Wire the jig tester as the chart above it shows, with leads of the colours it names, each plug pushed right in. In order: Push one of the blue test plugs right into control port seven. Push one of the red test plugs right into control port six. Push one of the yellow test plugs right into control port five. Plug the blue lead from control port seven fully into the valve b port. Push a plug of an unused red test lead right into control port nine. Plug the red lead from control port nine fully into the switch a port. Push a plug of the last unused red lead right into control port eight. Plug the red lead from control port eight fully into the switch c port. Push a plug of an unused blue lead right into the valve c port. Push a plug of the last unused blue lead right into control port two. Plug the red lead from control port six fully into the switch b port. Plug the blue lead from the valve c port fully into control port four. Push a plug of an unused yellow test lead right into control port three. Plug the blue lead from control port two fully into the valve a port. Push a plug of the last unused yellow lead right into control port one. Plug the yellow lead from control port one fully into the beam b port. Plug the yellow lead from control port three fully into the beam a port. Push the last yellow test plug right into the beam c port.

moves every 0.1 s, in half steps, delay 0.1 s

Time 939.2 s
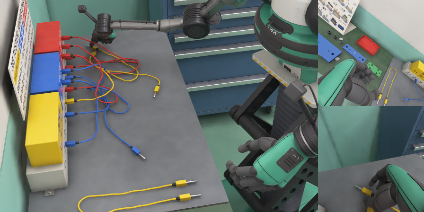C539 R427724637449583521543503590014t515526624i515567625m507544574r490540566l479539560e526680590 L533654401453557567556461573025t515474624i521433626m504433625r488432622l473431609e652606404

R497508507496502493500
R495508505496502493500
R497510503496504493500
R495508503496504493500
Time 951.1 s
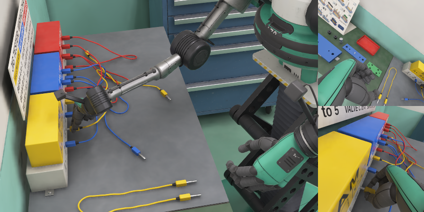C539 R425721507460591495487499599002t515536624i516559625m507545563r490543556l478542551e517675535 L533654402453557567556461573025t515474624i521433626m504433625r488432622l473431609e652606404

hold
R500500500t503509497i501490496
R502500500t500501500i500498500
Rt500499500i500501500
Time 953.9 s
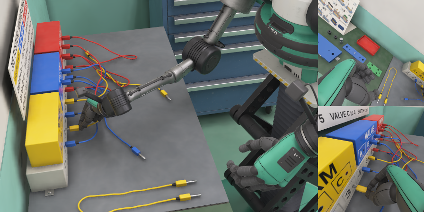C539 R431721509445583492485499599000t514540624i516555626m506544571r490540563l479539557e526684542 L533654402452557567556461573025t515474624i521433626m504433625r488432622l473431609e652606403

R479500497r500501498
R476500495
R474500495
R474502495
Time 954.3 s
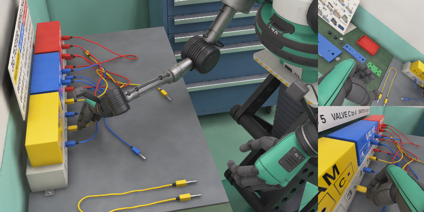C539 R429721508445583493486499599000t514540624i516555626m506544569r490541561l479540556e525683541 L533654402452557567556461573025t515474624i521433626m504433625r488432622l473431609e652606404

R481500496
R485500497
hold
hold
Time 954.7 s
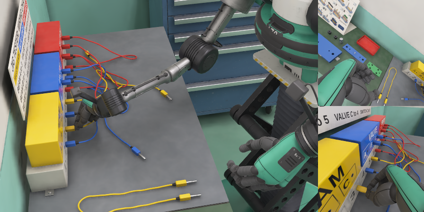C539 R428721508445583493486499599000t514540624i516555626m506544569r490541561l479540556e523682540 L533654402452557567556461573025t515474624i521433626m504433625r488432622l473431609e652606404

hold
R498500498t502505499i501494498
R506498501500500500500t502498500i500501499m500500502r500500502l500500501
R509500502t501490501i499509500m500501503r500499503l500499503
R509498502t500487501i499512500m500501504
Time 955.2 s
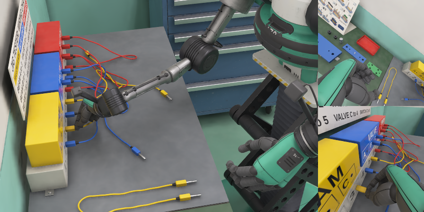C539 R428721508445583493486499599000t515540624i516555625m506544570r490541562l479540556e524683541 L532654401453557567556461573025t515474624i521433626m504433625r488432622l473431609e652606404

R519482502500498500500t500488500i499512500m500500502r500500502e508510517
R531466503500490500500t500494500i499506500m500500502r500500502l500500502
R538466504500470500500e524530562
R539476502498450500500m500499501e532534587
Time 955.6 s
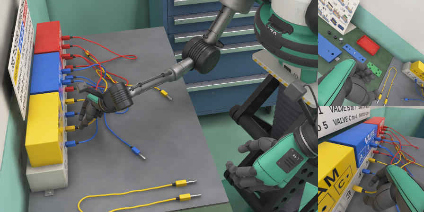C539 R433717508446584490481500598014t515527624i515567625m506544573r490540565l479539559e526685544 L532654401453557567556461573025t515474624i521433626m504433625r488432622l473431609e652606403

R540484497498440500500m500499501e534530597
R541488493498436500500e535520595
R539490493498436500500e531510594
R539492491498436500500e525500593
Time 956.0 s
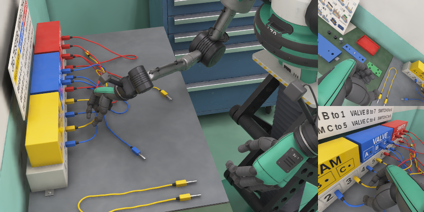C539 R441714506455583468442500582014t515527625i515567625m506543574r490540566l478539560e533691562 L532654402453557567556461573025t515474624i521433626m504433625r488432622l473431609e652606404

R539496491498436500500
R539498489498436500500
R536498488498436500500
R536498488498436498500
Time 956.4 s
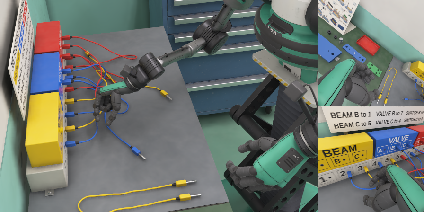C539 R450713503474583451413501549014t515527625i515567625m506543574r490540566l478539560e537690580 L533654401453557567556461573025t515474624i521433626m504433625r488432622l473431609e652606403

R536500486498436498500
R536502486498436498500
R535504484498434498500
R535506484498434498500
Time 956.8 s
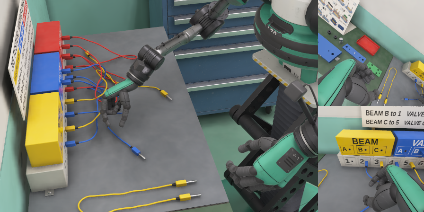C539 R459714500499583444400502506014t515527625i515567625m506543574r490540566l478539560e535683594 L533654401453557567556461573025t515474624i521433626m504433625r488432622l473431609e652606403

R533510482500436498500
R531514483500436498500
R525522484500436500500
R519530485500440500500
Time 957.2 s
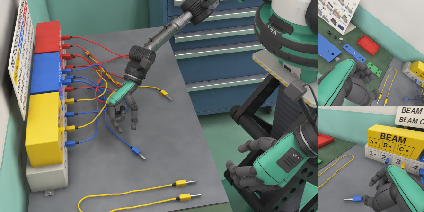C539 R467716497525583450408504461014t515527625i515567625m506543574r490540566l478539560e527673601 L533654402453557567556461573025t515474624i521433626m504433625r488432622l473431609e652606404

R512536487498454498500
R508536488498468498500
R503526493500484500500
R501510496500494500500
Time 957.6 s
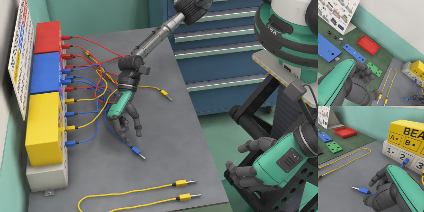C539 R471723495539582459424504436014t515527625i515567625m506543574r490540566l478539560e521671598 L532654401453557567556461573025t515474624i521433626m504433625r488432622l473431609e652606404

hold
hold
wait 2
R501508487502502500500
R503514475502504502500
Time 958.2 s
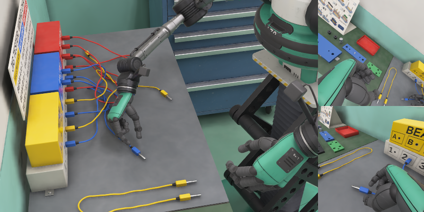C539 R471724494540582459424504435014t515527625i515567625m506543574r490540566l478539560e521672597 L532654401453557567556461573025t515474624i521433626m504433625r488432622l473431609e652606404

R507520474
R507522484
R507520492
R503516497500502500500
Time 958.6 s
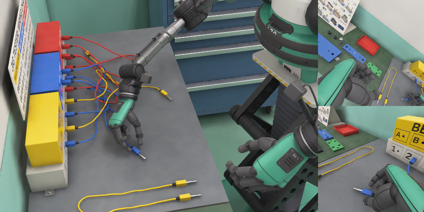C539 R472727490538583459423504436014t515527625i515567625m506543574r490540566l478539560e521674593 L532654401453557567556461573025t515474624i521433626m504433625r488432622l473431609e652606403

R502510500
R502506500
hold
hold
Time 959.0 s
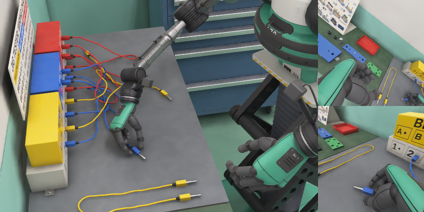C539 R472730490538583459423504437014t515527625i515567625m506543574r490540566l478539560e521675593 L532654401453557567556461573025t515474624i521433626m504433625r488432622l473431609e652606404

Rt500504500i500497500
Rt500506500i501495500
Ri501495500
Rt500505500i501495500
Rt500505500i500495500
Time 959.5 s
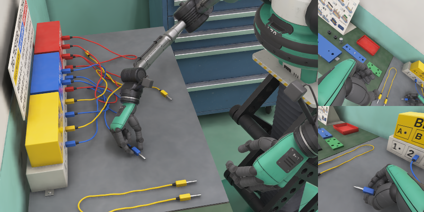C539 R472730490538583459423504437007t515532625i516563626m506543574r490540566l478539560e521675593 L532654401453557567556461573025t515474624i521433626m504433625r488432622l473431609e652606404

Rt500505500i500495500
Rt500501499i500498499
Rt500507497i501493497m500500499r500500499l501500499
Rt501514495i502487495m500500497r500500497l501500497
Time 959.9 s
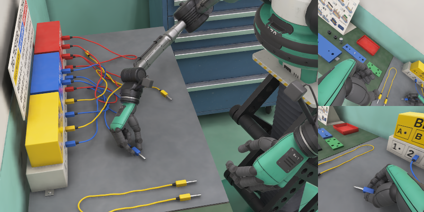C539 R472730490538583459423504437003t515534625i516560626m506543574r490540566l478539560e521675593 L533654401453557567556461573025t515474624i521433626m504433625r488432622l473431609e652606403

Rt502518494i503484494
Rm500500497r500500497
Rm500500497r500500497l501500497
Ri502484494m500500497
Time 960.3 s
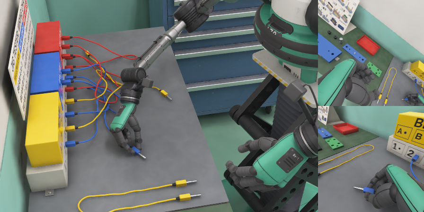C539 R472730490538583459423504437001t515536624i517559625m506544571r491540563l479539557e521675593 L532654401453557567556461573025t515474624i521433626m504433625r488432622l473431609e652606403

Rm500500497r500500497
Rm500500497r500500497l500500498
hold
R500486500500502500500m500500497r499501498l500500498
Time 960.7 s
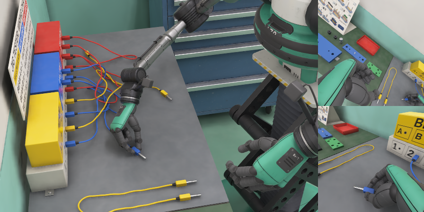C539 R472730490538583459423504437001t515536624i516559625m507544568r491540559l480539554e521675593 L532654401453557567556461573025t515474624i521433626m504433625r488432622l473431609e652606404

R500462500500504500500
R497442507500518500500m500500497r499501499l500501499
R493436516500540500500
R488442527500558500500m500501498r500501499l500501499
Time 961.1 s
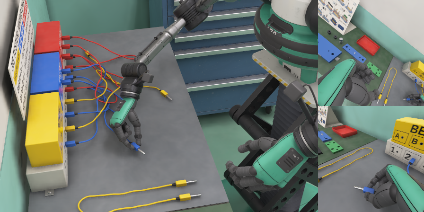C539 R472722490534583456417504444001t515536624i516559625m507544564r490540558l479540552e523673597 L532654401453557567556461573025t515474624i521433626m504433625r488432622l473431609e652606403

R477452536498564500500
R469462544498566500500
R466472549500566500500r500501499l500501499
R462480551500566500500e539530491
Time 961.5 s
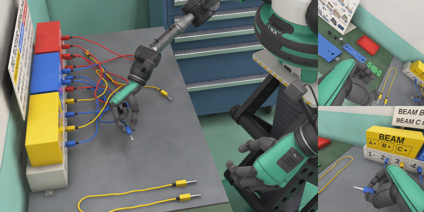C539 R467714496514583446402503479001t515536624i516559625m507545563r490541557l478540552e529675601 L533654402453557567556461573025t515474624i521433626m504433625r488432622l473431609e652606403

R462486551500566500500e533532481
R462488551500566502500e528534471
R462490549502566502500e522534460
R462492549502566500500e514532452
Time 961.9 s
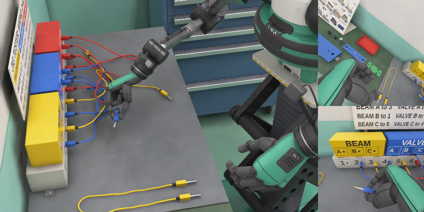C539 R459710506488583445403503525001t515536624i516559625m507545563r490542556l478541551e536682598 L533654402453557567556461573025t515474624i521433626m504433625r488432622l473431609e652606404

R462492549502566500500e504530446
R463492547502566500500e497528441
R461492546504566499500e488522435
R461492546504566499500e481516431
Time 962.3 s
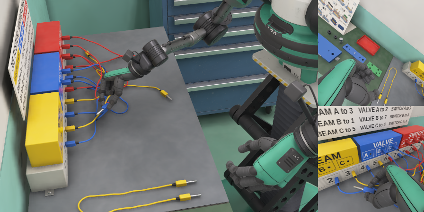C539 R450708516465583456424502565001t515536624i516559625m507545563r490542556l478541551e538687588 L533654402453557567556461573025t515474624i521433626m504433625r488432622l473431609e652606404

R459492544504566499500e472510428
R458492540502564500500e465502426
R453492537502564500500e456494422
R451494527502556500500e453486426
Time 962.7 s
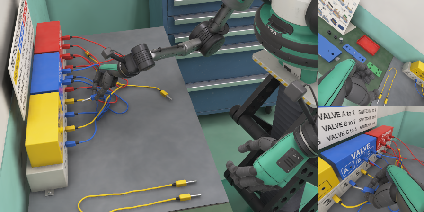C539 R440705527448583480465501594001t515536624i516559625m507545563r490542556l478541551e531689571 L533654401453557567556461573025t515474624i521433626m504433625r488432622l473431609e652606404

R450498515502542498500
R460498505502524500500
R480500500502510500500
hold
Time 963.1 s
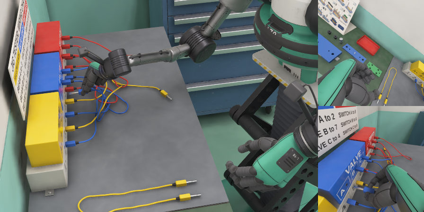C539 R432704531445583494490500599001t515536624i516559625m507545563r490542556l478541551e524686562 L532654401453557567556461573025t515474624i521433626m504433625r488432622l473431609e652606404

hold
hold
hold
R496500499
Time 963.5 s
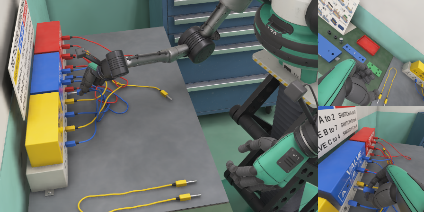C539 R431704531445583495491500600001t515536624i516559625m507545563r490542556l478541551e524686561 L533654401453557567556461573025t515474624i521433626m504433625r488432622l473431609e652606404

R492500500500498498500
R489500498
R490500500502496498500
R491500498
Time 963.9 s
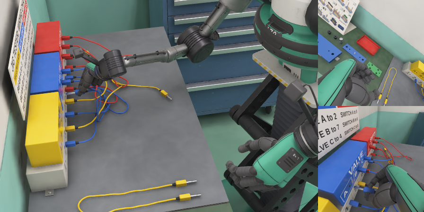C539 R429705531445584495490500600001t515536624i516559625m507545563r490542556l478541551e523685561 L533654401453557567556461573025t515474624i521433626m504433625r488432622l473431609e652606404

R491500498
R491500498
R490500500
R492498500
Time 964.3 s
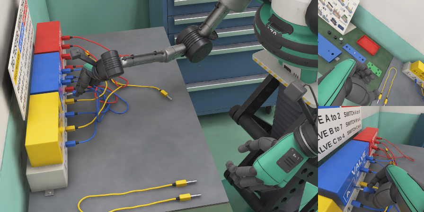C539 R428705531446584495489499599001t515536624i516559625m507545563r490542556l478541551e522685560 L532654401453557567556461573025t515474624i521433626m504433625r488432622l473431609e652606404

R491498498
R493500497
R491500498
R491500498500498500500
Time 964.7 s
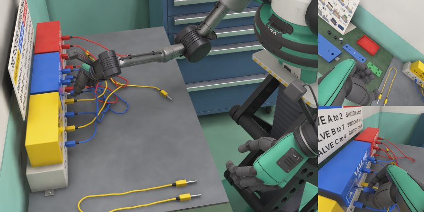C539 R426705530446584495489499599001t515536624i516559625m507545563r490542556l478541551e521684559 L532654401453557567556461573025t515474624i521433626m504433625r488432622l473431609e652606404

R489500498
R490500500
R489500498
R487500497
